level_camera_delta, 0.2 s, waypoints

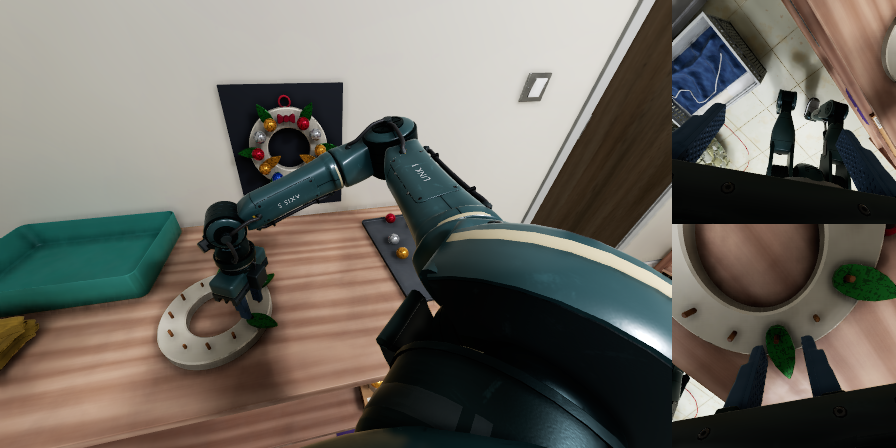R -179 436 324, 0 100 0, 27 0 96, 35. L -387 161 -33, 0 100 0, 64 0 77, 110. Base. Head -50 35. Camera 507, 0 57 82, 100 0 0

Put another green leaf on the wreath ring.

R536479514500500500504 L500500500 B500500500
